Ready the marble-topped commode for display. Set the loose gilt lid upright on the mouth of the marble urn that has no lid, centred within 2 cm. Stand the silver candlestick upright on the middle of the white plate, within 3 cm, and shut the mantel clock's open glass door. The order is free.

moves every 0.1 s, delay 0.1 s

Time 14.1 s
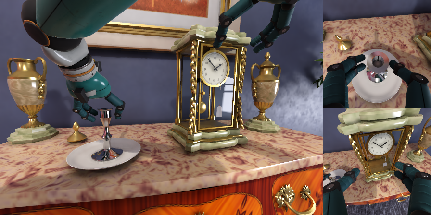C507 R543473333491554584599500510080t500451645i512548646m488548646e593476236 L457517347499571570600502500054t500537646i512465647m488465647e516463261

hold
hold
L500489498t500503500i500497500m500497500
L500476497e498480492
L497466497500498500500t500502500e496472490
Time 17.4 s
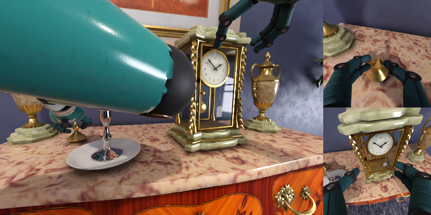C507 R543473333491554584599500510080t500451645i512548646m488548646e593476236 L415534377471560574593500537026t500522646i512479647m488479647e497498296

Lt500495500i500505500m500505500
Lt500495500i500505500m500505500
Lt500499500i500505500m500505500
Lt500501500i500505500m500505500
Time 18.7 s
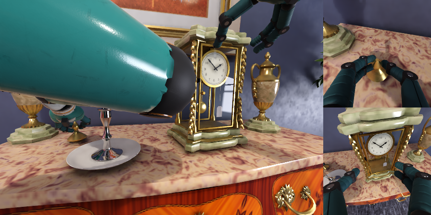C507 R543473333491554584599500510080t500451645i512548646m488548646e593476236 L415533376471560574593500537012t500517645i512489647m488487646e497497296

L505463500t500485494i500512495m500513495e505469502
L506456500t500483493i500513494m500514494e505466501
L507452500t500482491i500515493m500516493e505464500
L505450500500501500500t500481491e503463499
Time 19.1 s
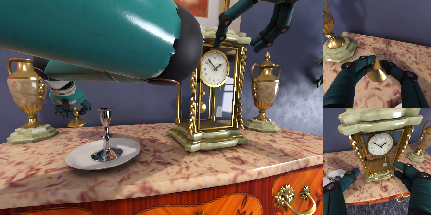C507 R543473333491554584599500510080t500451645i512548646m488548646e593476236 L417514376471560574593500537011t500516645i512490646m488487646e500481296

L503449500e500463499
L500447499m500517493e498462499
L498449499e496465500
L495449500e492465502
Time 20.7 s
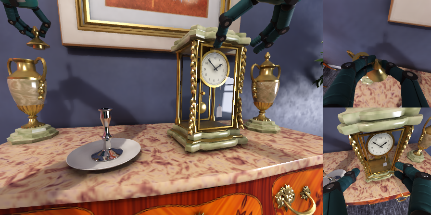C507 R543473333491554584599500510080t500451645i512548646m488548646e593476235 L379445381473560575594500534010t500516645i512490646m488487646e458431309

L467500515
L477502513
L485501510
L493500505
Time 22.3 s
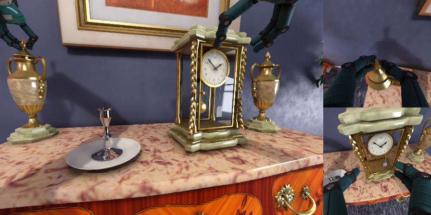C507 R543473333491554584599500510080t500451645i512548646m488548646e593476236 L364456387469564571594507534010t500516645i512490646m488487646e447436315

L500505500
L500502500
L500502500
hold
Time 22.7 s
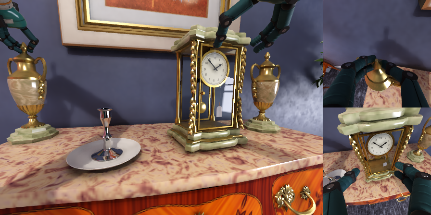C507 R543473333491554584599500510080t500451645i512548646m488548646e593476236 L364457387469564571594508534012t500517645i512489646m488487647e447437315

hold
Lt500491497i500508497m500509497
Lt500501500i500501500m500501500
Lt500502500i500499500m500499500
Lt500502500i500497500m500497500
Lt500503500i500496500m500496500
Lt500508500i500488500m500491500
Lt500506500i500487499
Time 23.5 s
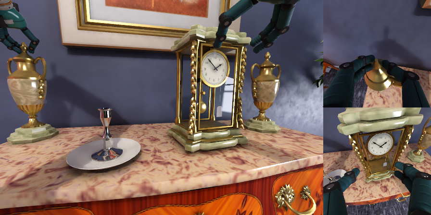C507 R543473333491554584599500510080t500451645i512548646m488548646e593476236 L364458387469564570594507534021t500521645i512484647m488482647e448437315

Li500491500
Lm500497500
hold
Li500501500
Li500501500
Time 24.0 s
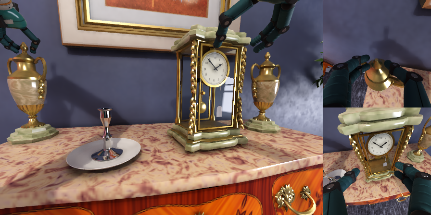C507 R543473333491554584599500510080t500451645i512548646m488548646e593476236 L364458387469564570594507534032t500525645i512476647m488476647e448437315

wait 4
L503490493t500509500i500491500m500491500
L507480485t500517500i500483500m500483500
L511471477t500523500i500477500m500477500
L512466473
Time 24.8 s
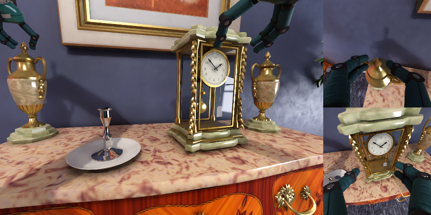C507 R543473333492554584599500510080t500451645i512548646m488548646e593476236 L366452383469564571594507534052t500535645i512466647m488466647e451433312

L512466473t500510500
L511468476
L508475481
L506482486
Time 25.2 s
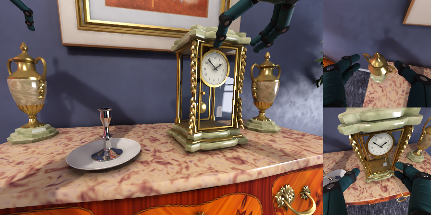C507 R543473333491554584599500510080t500451645i512548646m488548646e593476236 L371437371469564571594507534079t500549645i512453647m488453647e455426307

L503491494
hold
hold
hold
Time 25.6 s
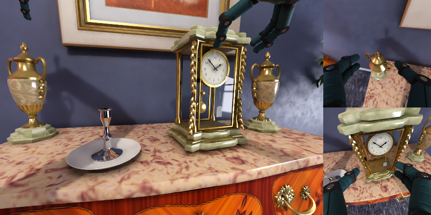C507 R543473333491554584599500510080t500451645i512548646m488548646e593476236 L372434369469564571594507534079t500549645i512452647m488452647e455425306

hold
hold
L500500500
hold
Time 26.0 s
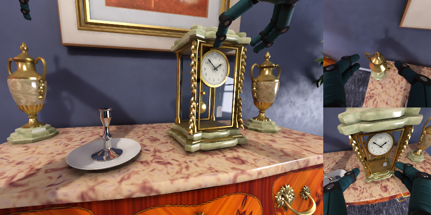C507 R543473333491554584599500510080t500451645i512548646m488548646e593476236 L372434369469564571594507534079t500549645i512452647m488452647e455425306

hold
hold
hold
hold
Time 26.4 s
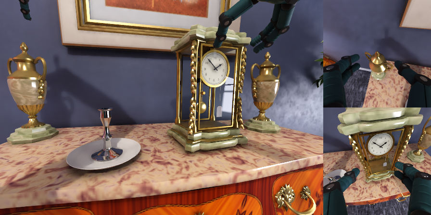C507 R543473333491554584599500510080t500451645i512548646m488548646e593476236 L372434369469564571594507534079t500549645i512452647m488452647e455425306

done
